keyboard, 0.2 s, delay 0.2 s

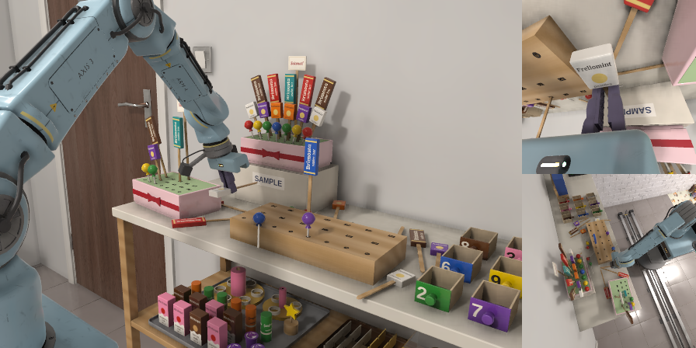R -75 297 1041, 25 96 12, -68 8 73, 7. Base. Camera 391, 0 25 97, 100 -1 0

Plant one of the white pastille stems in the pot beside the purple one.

> a22 r18 w4 k7 q13 l5 x6
